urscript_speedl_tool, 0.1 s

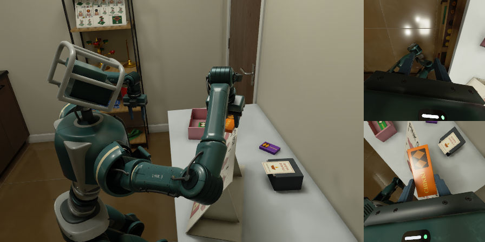R 132 468 813, 17 91 38, 91 1 -41, 49. L -259 669 1250, 0 100 0, 99 0 -15, 50. Base. Camera 826, -2 49 87, 100 5 0

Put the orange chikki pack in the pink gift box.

speedl(in_tool([0.000, 0.000, 0.000, 0.00, 0.00, 0.00]), a=5) # right
rq_move(146) # right
speedl(in_tool([0.000, 0.000, 0.000, 0.00, 0.00, 0.00]), a=5) # left
rq_move(139) # left
set_base([0.065, 0.111, -0.01])
